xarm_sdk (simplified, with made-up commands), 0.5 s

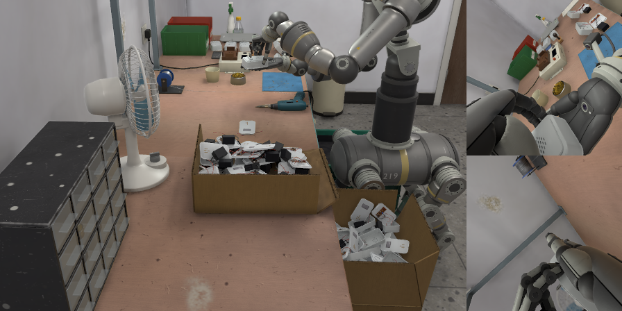R 601 -33 976, 52 21 83, 81 17 -55, 25, tips 47 87 62, 23 120 81, 3 130 85, -15 123 81, -34 104 70. L 589 -18 942, 20 -3 -98, -27 96 -9, 49, tips 12 -6 105, 19 -68 105, 5 -68 105, -9 -35 47, -18 -35 43. Camera 791 1845 1533, -4 -88 -48, -100 5 -1
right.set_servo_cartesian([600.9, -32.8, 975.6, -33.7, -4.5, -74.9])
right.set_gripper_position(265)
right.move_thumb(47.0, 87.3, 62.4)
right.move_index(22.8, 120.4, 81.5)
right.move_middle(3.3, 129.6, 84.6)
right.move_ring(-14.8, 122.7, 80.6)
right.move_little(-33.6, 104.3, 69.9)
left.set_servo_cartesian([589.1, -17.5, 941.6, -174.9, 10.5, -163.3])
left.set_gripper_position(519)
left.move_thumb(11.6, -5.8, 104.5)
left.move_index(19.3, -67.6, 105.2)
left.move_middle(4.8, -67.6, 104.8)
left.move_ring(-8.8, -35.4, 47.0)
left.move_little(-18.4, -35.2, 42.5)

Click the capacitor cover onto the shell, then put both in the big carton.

right.set_servo_cartesian([601.9, -31.5, 983.3, -33.4, -4.0, -74.9])
right.set_gripper_position(246)
right.move_thumb(46.6, 87.8, 62.6)
right.move_index(22.7, 120.3, 81.6)
right.move_middle(4.3, 129.2, 86.1)
right.move_ring(-14.7, 120.6, 83.4)
right.move_little(-33.6, 101.6, 72.9)
left.set_servo_cartesian([587.2, -17.5, 917.0, -175.5, 10.2, -163.5])
left.set_gripper_position(356)
left.move_thumb(15.9, -49.4, 91.7)
left.move_index(17.9, -44.9, 100.3)
left.move_middle(4.5, -45.8, 98.0)
left.move_ring(-8.5, -35.1, 47.2)
left.move_little(-18.1, -35.3, 42.4)
